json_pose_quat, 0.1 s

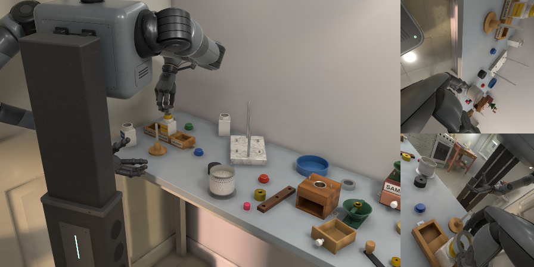R 486 -15 148, -1 0 -100, -100 4 1, 43, tips 17 15 123, 26 74 124, 6 75 125, -14 43 56. L 100 -68 143, 20 -91 35, -35 27 90, 96, tips 17 13 122, 29 -106 123, 6 -107 125, -18 -107 121. Base. Camera -967 -681 818, 84 30 -45, 34 -94 0
{"right": {"position": [0.486, -0.015, 0.148], "rotation": [0.002, 0.694, -0.720, -0.005], "gripper": 0.043, "thumb": [0.017, 0.015, 0.123], "index": [0.026, 0.074, 0.124], "middle": [0.006, 0.075, 0.125], "ring": [-0.014, 0.043, 0.056]}, "left": {"position": [0.100, -0.068, 0.143], "rotation": [0.796, 0.569, -0.020, 0.206], "gripper": 0.096, "thumb": [0.017, 0.013, 0.122], "index": [0.029, -0.106, 0.123], "middle": [0.006, -0.107, 0.125], "ring": [-0.018, -0.107, 0.121]}, "base": [0.000, 0.000, 0.000]}

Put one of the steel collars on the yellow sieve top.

{"right": {"position": [0.486, -0.013, 0.140], "rotation": [0.002, 0.693, -0.721, -0.005], "gripper": 0.028, "thumb": [0.018, 0.031, 0.120], "index": [0.025, 0.066, 0.123], "middle": [0.006, 0.067, 0.122], "ring": [-0.013, 0.043, 0.056]}, "left": {"position": [0.100, -0.067, 0.143]}}
